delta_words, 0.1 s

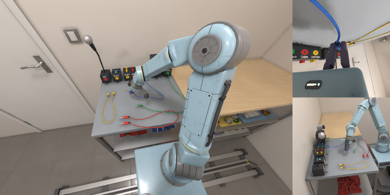R -99 463 457, -43 88 19, -40 0 -92, 14. Camera 535, 0 75 66, 100 0 0

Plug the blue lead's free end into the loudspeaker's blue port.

R right 33 away 28 cw 9 close 14
